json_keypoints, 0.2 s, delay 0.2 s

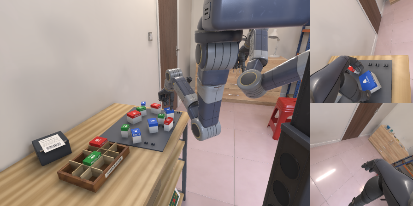R 533 -64 1058, 0 0 -100, 100 0 0, 96, tips 15 -12 123, 21 106 124, 4 106 125, -13 107 122, -28 104 102. L 498 336 863, 0 0 -100, -94 -33 0, 61, tips 15 -9 124, 24 -85 126, 6 -85 125, -10 -40 67, -21 -39 60. Base. Camera -450 377 1259, 93 4 -37, 2 -100 -5
{"right": {"points": [533.0, -63.9, 1178.2, 474.7, -64.2, 1058.3, 590.7, -64.3, 1058.0], "thumb": [14.9, -12.0, 123.1], "index": [21.1, 105.6, 124.2], "middle": [3.9, 106.3, 125.3], "ring": [-12.6, 106.7, 121.6], "little": [-28.2, 104.4, 102.2]}, "left": {"points": [498.1, 335.9, 982.6, 459.9, 322.3, 862.6, 536.5, 349.6, 862.7], "thumb": [14.9, -8.9, 124.2], "index": [23.6, -85.3, 125.5], "middle": [6.1, -85.3, 125.3], "ring": [-9.9, -40.3, 66.5], "little": [-21.2, -39.1, 59.9]}, "base": [0.0, 0.0, 0.000]}

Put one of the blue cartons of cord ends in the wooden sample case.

{"right": {"points": [532.7, -63.9, 1178.2, 474.6, -64.1, 1058.3, 590.6, -64.1, 1058.2]}, "left": {"points": [497.9, 337.4, 978.9, 459.9, 323.5, 858.8, 536.8, 351.0, 859.1], "thumb": [14.7, -8.8, 124.2], "index": [23.7, -85.2, 125.6], "middle": [6.2, -85.5, 125.3], "ring": [-9.7, -40.4, 66.8], "little": [-21.2, -39.0, 60.5]}, "base": [0.0, -0.2, 0.000]}
